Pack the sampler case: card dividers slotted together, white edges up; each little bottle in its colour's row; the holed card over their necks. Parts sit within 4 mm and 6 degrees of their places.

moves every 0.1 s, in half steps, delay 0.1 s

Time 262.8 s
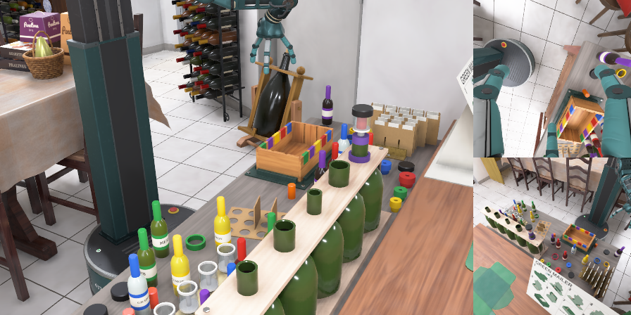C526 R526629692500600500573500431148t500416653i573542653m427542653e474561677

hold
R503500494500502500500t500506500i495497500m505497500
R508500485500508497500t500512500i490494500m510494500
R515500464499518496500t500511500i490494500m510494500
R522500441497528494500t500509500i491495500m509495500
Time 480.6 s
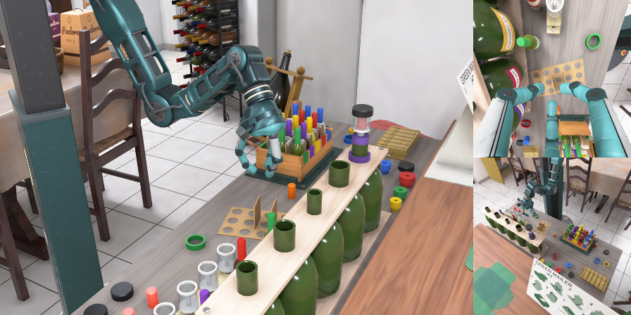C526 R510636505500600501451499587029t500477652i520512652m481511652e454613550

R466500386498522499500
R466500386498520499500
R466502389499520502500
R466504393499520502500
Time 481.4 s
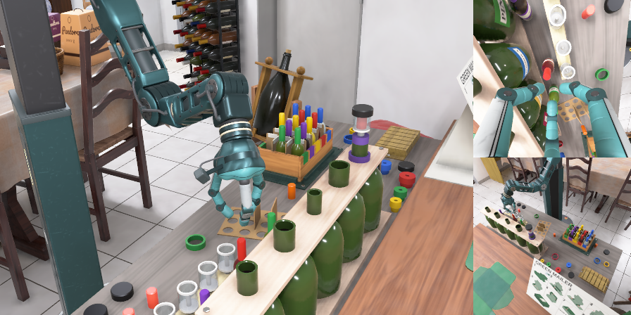C526 R497639462500600501479499598029t500477652i520512652m481511652e454603527

R496532486497508501500
R501522498
hold
hold
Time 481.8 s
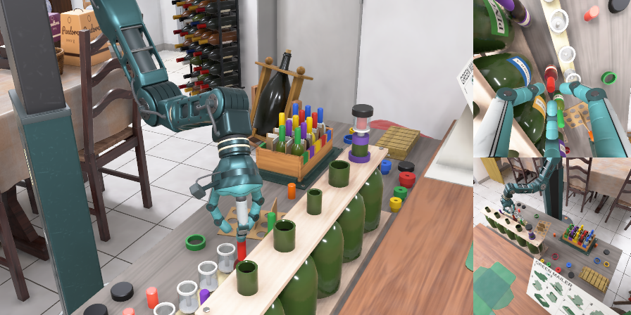C526 R497644460500600500482500598029t500477652i520512652m481511652e454603527

hold
R504510500
R507520499
R507528499
R504528500
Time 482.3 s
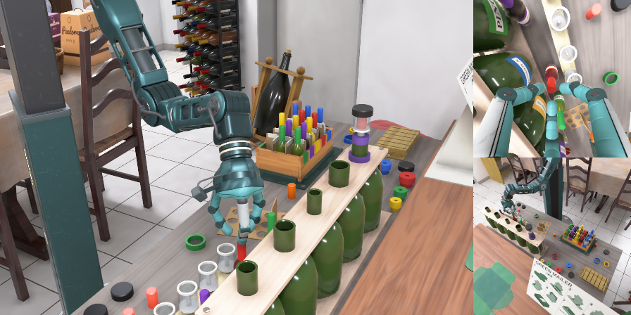C526 R497646460500600500482500598029t500477652i520512652m481511652e454603528

R502524501
R500514500t500502500i498499500m502499500
R497508501t500505500i497498500m504498500
R499504502
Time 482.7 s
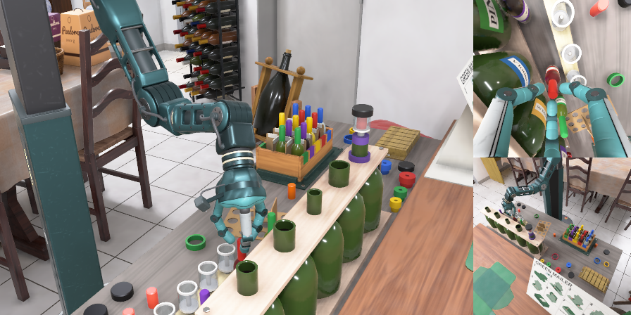C526 R498651460500600500482500598028t500478652i519511652m481511652e454603528

R500504500t500505500i496498500m504498500
Rt500505500i496498500m504498500
Rt500505500i496498500m504498500
R500502500t500505500i496498500m504498500
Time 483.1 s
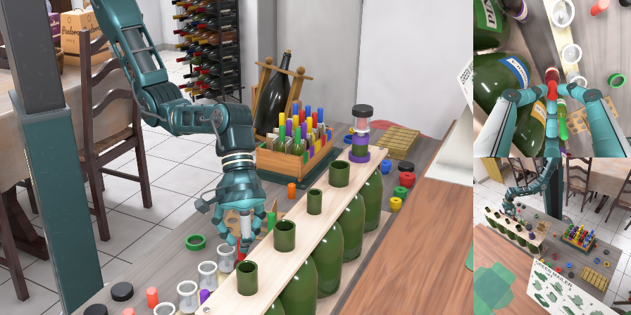C526 R498651460500600500482500598018t500483652i516509652m485508652e454603528

Rt500501500i499500500m501500500
Rt500509496i489494494m511494494
Rt500517490i479488486m521488486
Rt500523485i472484479m528484478
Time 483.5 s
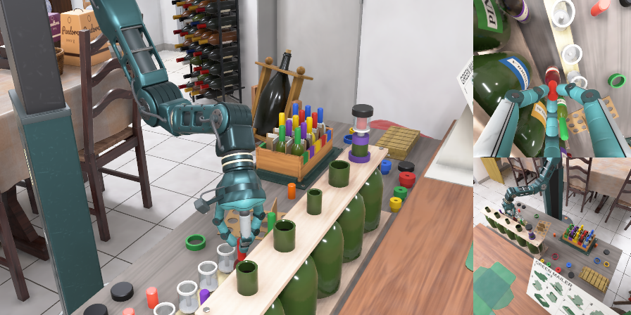C526 R498651460500600500482500598014t500486653i514508652m487507652e454603528

R500498500t500522486i473484480m527485479
R500484500t500521487m526485480
R500468500500498500500
R500444500500494500500m526485481
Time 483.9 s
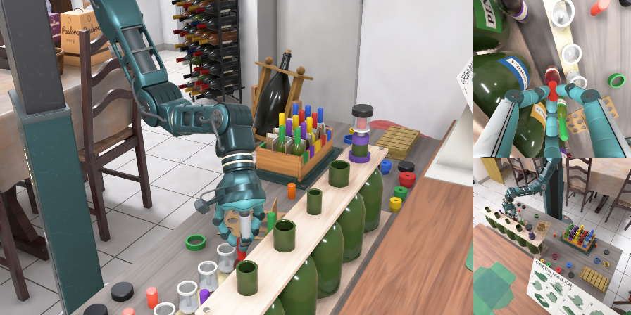C526 R498651460500600500482500598011t500487651i514508651m488507651e454603528

R500422500500490500500
R500400500500488500500
R501388503500486500500
R506386514500484500500
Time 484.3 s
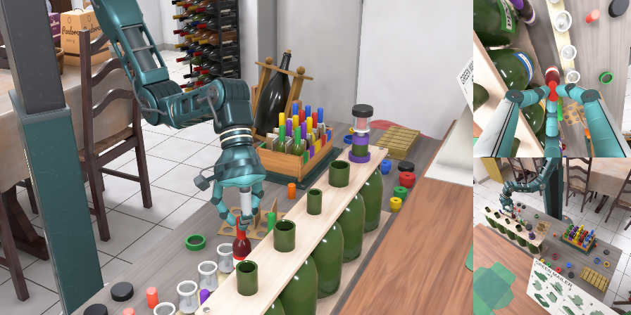C526 R498636460500600500476500597011t500487651i514508651m488507651e455601526

R513388527500484500500
R521400550502484501500
R528416570502484501500
R537438588502484501500
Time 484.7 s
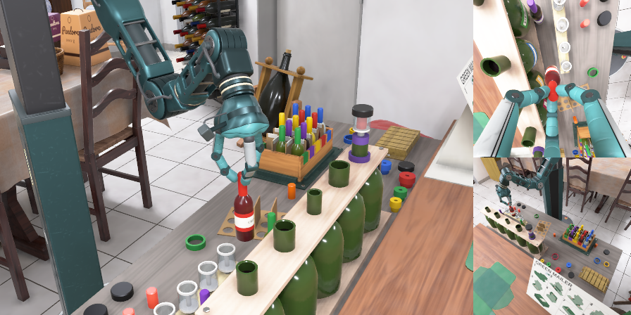C526 R500614465500600499465501594011t500487651i514508651m488507651e460596523

R543458598502484501500
R544472605502484501500
R544478608501484498500
R543480607497484496500
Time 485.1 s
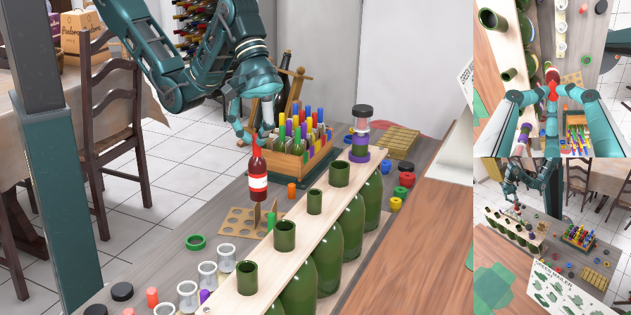C526 R509604485500600500455500589011t500487651i514508651m488507651e467596529

R542480609494482494500
R539480609491482491500
R535482612489482487500
R534482611489482487500
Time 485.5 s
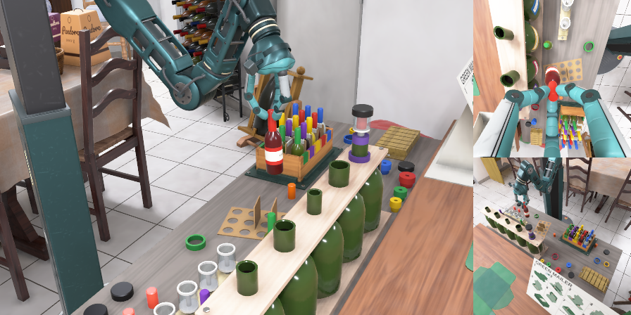C526 R517600507504600495444506583011t500487651i514508651m488507651e472598542

R531480612490480488500
R531478612492480489500
R529480611494482490500
R526480612496482491500
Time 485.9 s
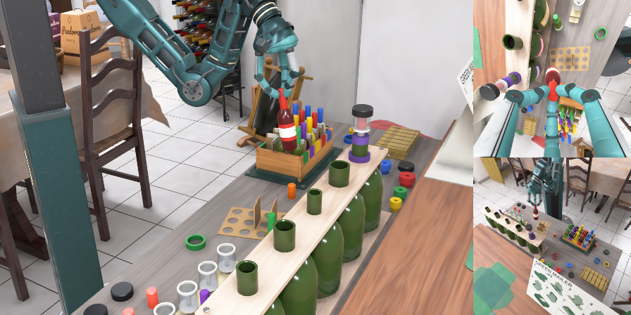C526 R524596529514598489435518574011t500487651i514508651m488507651e474601556

R524480613496482491500
R523480614497482494500
R521480613498482495500m527486481
R519480612500482496500m527486481
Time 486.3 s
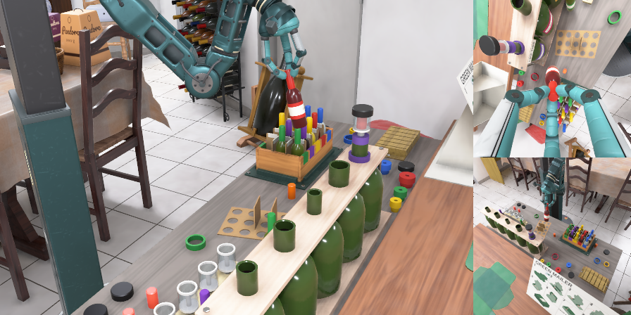C526 R530592555522597488426525563011t500487651i514508651m488507651e477600574

R517480611502482496500m527486481
R515480612501482498500m527486481
R512480613501482498500m527486481
R509480614502482501500m527486481
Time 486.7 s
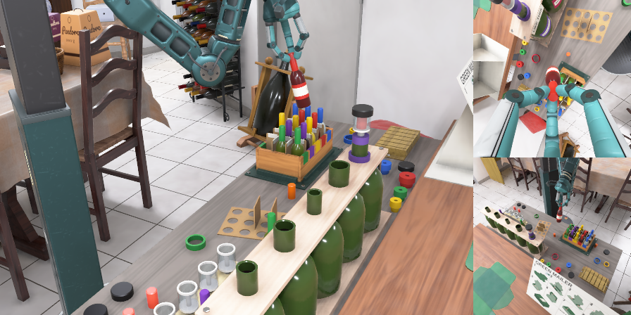C526 R533589576525596491420526554011t500487651i514508651m488507651e478598584

R508478616504482502500t500520488m527486481
R507478615504484502500m527486481
R508482613504484505500m527487481
R507488610504484509500m527487481
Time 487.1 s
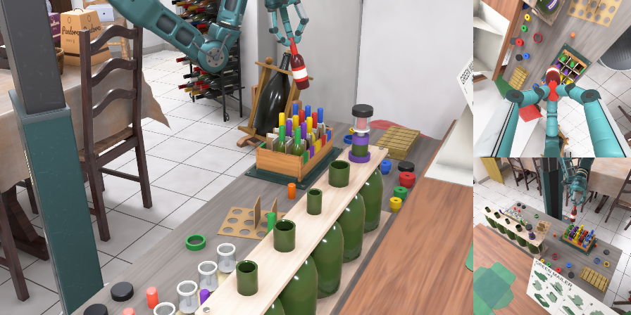C526 R535585600525597495414524545011t500487651i514508651m488507651e479592597

R507496606505486512500m527487481
R506516590506490519500m527487481
R506538569504494522500m527487481
R506568544502494526500m527487481
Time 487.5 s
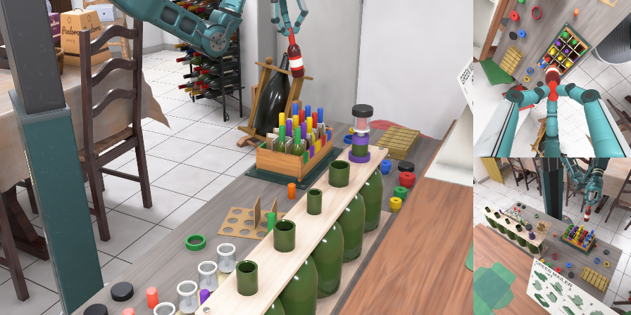C526 R536585621516599499408515537011t500487651i514508651m488507651e480585607

R505592525501494523500m527487481
R502608510500490516500m527487481
R499608502502488505500m527487481
R498592499500488500500m527487481
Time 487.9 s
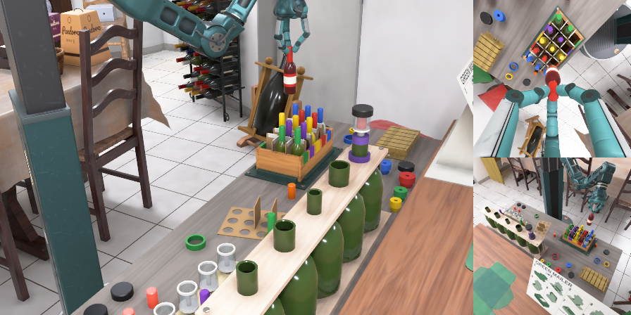C526 R537602628500600500405500532011t500487651i514508651m488507651e478587606

R498572499501490498500m527487481
R498546499m527487481
R499528497m527487481
R501512498m527487481
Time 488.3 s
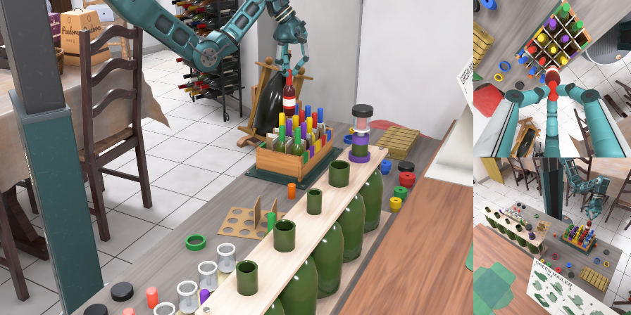C526 R536618628499600500403499525011t500487651i514508651m488507651e473595602

Ri472485480m527487481
Ri472485480m527487481
Ri472485480m527487481
Ri472485480m527487481
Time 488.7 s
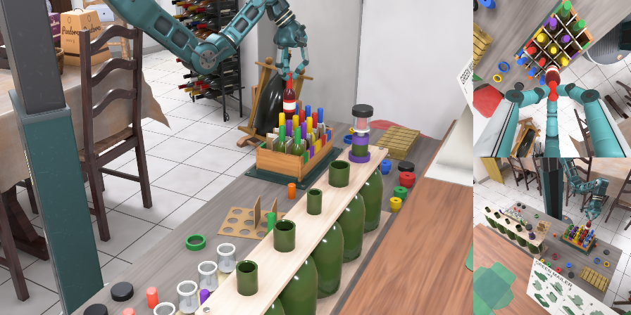C526 R537620628500600500403500525011t500487651i514508651m488507651e472596602

R497506501i472485480m527487481
R497516501i472485480m527487481
R498522499i472485480m527487481
R500524500i472485480m527487481
R500536500i472485480m527487481
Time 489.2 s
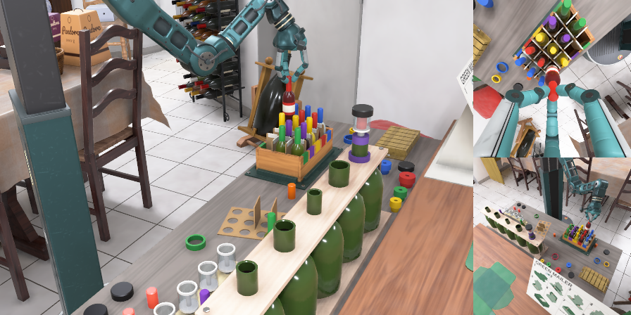C526 R536623628500600500403500525011t500487651i514508651m488507651e471597601

R500550500i472485480m527487481
R500568500i472485480m527487481
R500578500i472485480m527488481
R498578499i472485480m527488481
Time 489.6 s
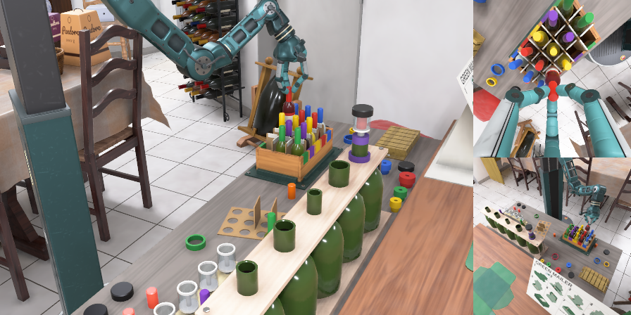C526 R537633628500600500403500525011t500487651i514508651m488507651e468600599

R497566501t500516491i478488486m521490486
R500546500t500505497i492496496m508497496
R500528500t500499500i501500500m499500500
R500512500t500499500
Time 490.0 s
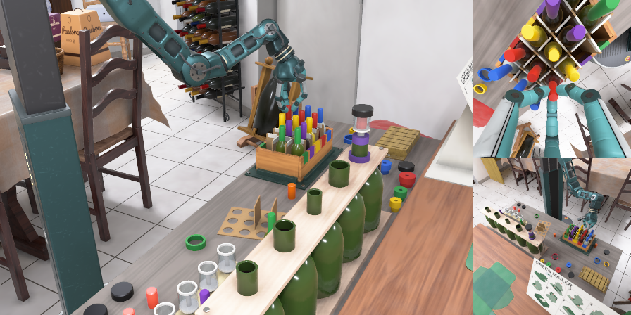C526 R536647628499600500403499525012t500487652i514508652m488507652e465603598

Rt500499500i501501500m499501500
Rt500499500
R498500499
R498498499t500498499i501501499m499501499
R500484500t500497500i502501500m498501500
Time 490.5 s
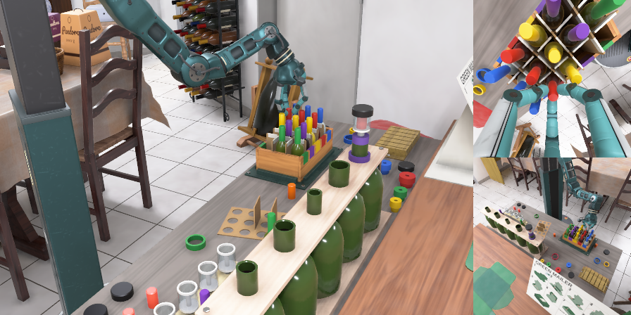C526 R536648628500600500403500525017t500484652i516509652m486508652e465603597

R500468500t500499500
R500448496500504500500t500496501i503502501m496503501
R496440486500508500500t500495501
R492444468498512499500m496502500
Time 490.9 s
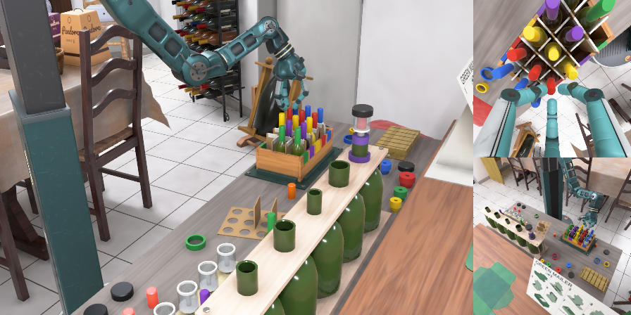C526 R536641627500600500404500527024t500481652i518511652m483510652e466602598

R486458449498512499500m498501500
R480478423498516499500
R474492404498518499500
R470500391498520499500
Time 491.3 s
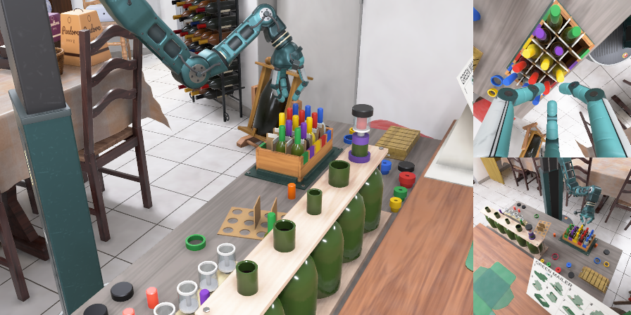C526 R534633618501600500406501535028t500477653i519511652m481511652e465605595

R469502388498520499500
R469502388498520499500
R469502388498520499500
R468502390498522499500
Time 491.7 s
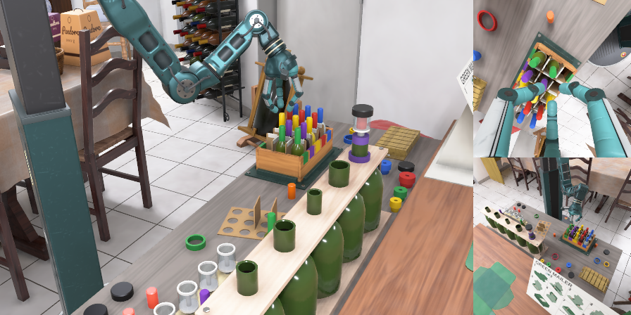C526 R528634595502600499412503548029t500477653i519511652m481511652e458611584

R470502391498522499500
R471502389498520499500
R469502388498520499500
R469502388498522499500
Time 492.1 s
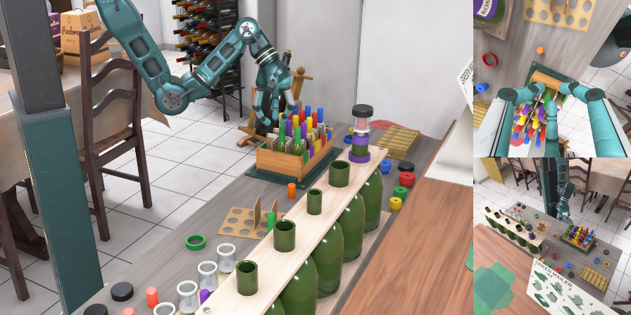C526 R521634573503600498420503560029t500477653i519511652m481511652e452615575

R471502389498522499500
R471502389498520499500
R471502389496520498500
R468502390496520498500
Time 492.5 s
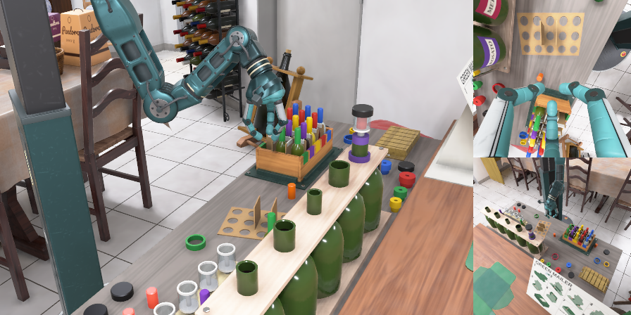C526 R515634550504600498430504572029t500477653i519511652m481511652e448617567

R468502390498520499500
R470500391498520499500
R471502389498522499500
R471502389496522498500
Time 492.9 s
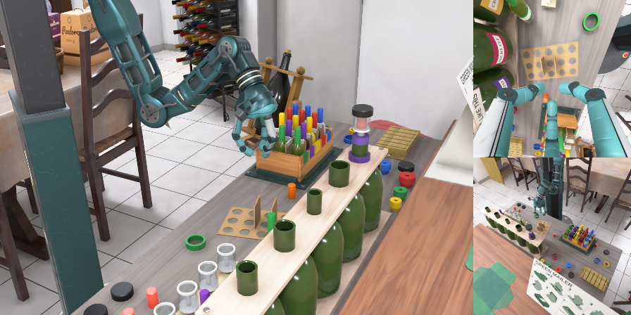C526 R509635527504600496441505581029t500477653i519511652m481511652e446617561

R469502388497522496500
R469500388497520496500
R469500388498520499500
R470502391498520499500
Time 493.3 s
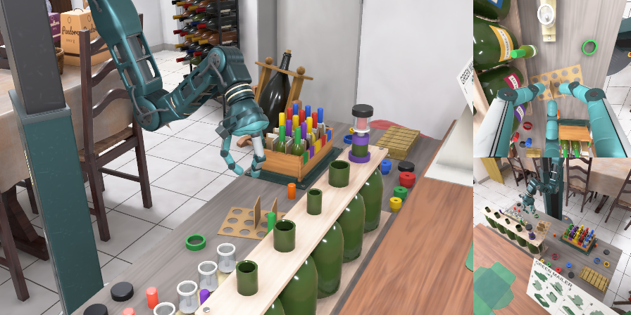C526 R503635504506600495454507589029t500477653i519511652m481511652e446616553

R471502389498520499500
R471502389496522498500
R468500390496522498500
R468500390498520499500
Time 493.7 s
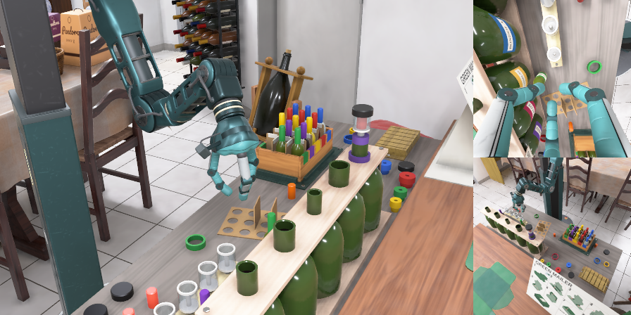C526 R496636481505600494468508594029t500477653i519511652m481511652e447612542

R468500390498520499500
R471502389496520498500
R471502389496522498500
R471500389497522496500
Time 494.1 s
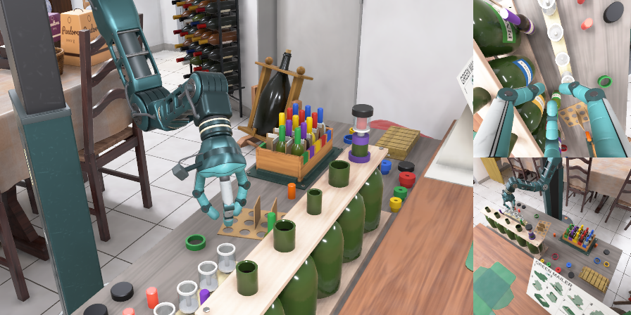C526 R489636455505600492484509598029t500477653i519511652m481511652e449604526

R470500391497520496500
R471502394498520499500
R473504402498518499500
R480516423496516498500
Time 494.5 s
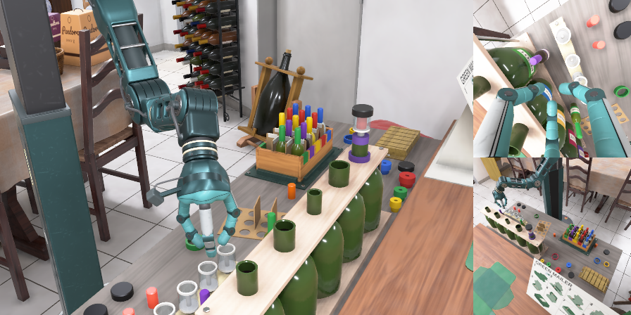C526 R483636433505599491499509600029t500477653i519511652m481511652e450592511

R487530448496512498500
R495536472497510501500
R499530488498508499500
R501520498498504499500
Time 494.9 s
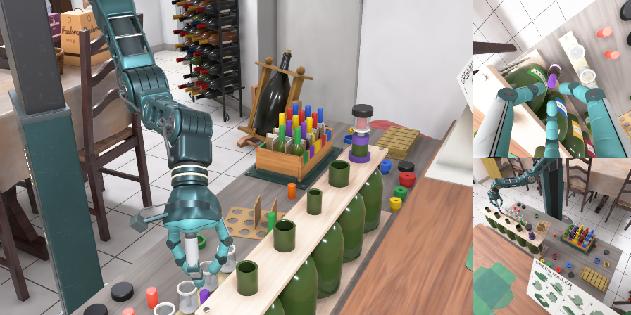C526 R480641423505599490506510599029t500477653i519511652m481511652e450586507

hold
hold
hold
R505512498
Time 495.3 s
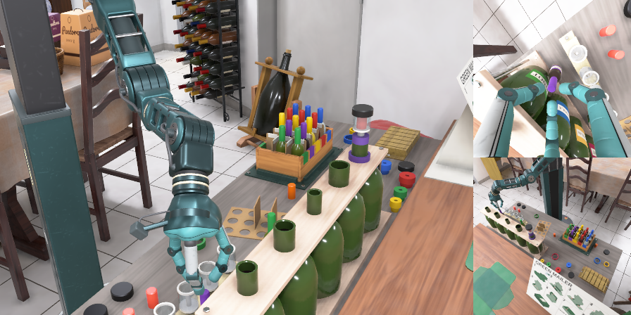C526 R480644423505599489508510599029t500477653i519511652m481511652e450586506

R511526497
R511534497
R505532498
R500528500
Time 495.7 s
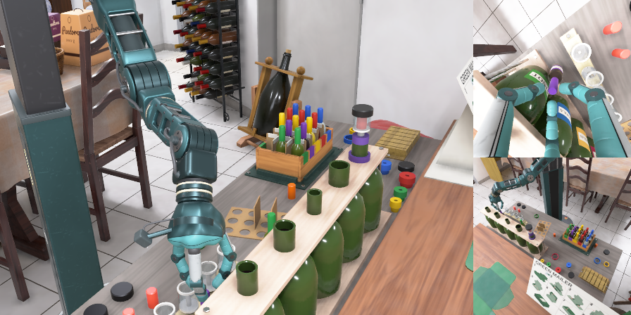C526 R482648422505599489508510599029t500477653i519511652m481511652e452583505

R499522502t500504499i498499500m502499500
R500512500t500506499i496498500m504498500
hold
R500502500t500504500i496498500m504498500
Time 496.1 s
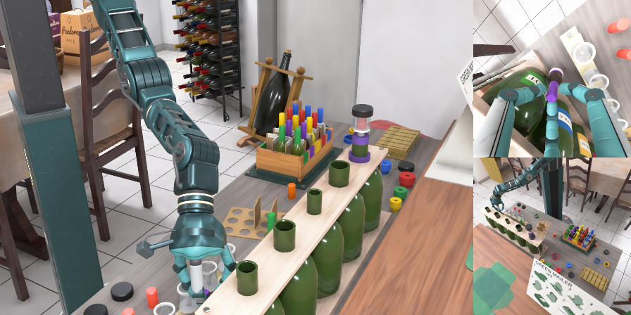C526 R482653422505599489508510599022t500481652i517510652m483510652e452581504

Rt500504500i496498500m504498500
R500504500i499500500m504498500
R500504500t500499500m504498500
Rm504498500
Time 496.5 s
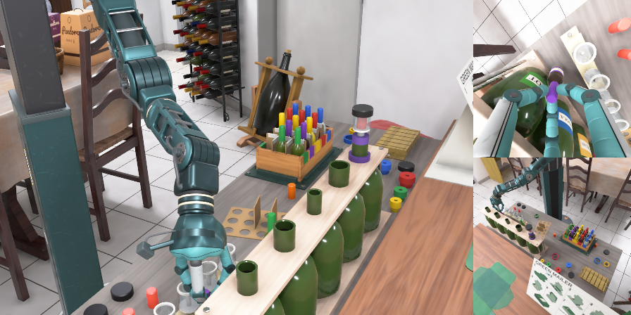C526 R482653422505599489508511599016t500484652i515509653m486508652e452581504

Rt500501499i498499499m501500499
Rt500510496i487493494m511494494
Rt500519491i477487486m521488486
R498498499t500520490i475486484m523487484
